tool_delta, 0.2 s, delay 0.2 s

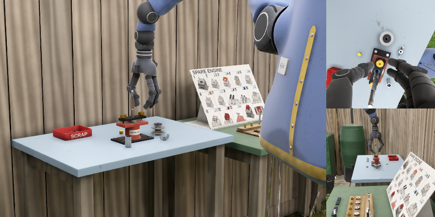R -78 376 2073, -3 100 2, 80 4 -60, 35, tips 0 -29 177, 15 28 178, -15 28 178. Base. Camera 1322, 0 19 98, 100 -1 0

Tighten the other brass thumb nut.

R495494529490500494493t500504499i500497499m500497499 B500500500
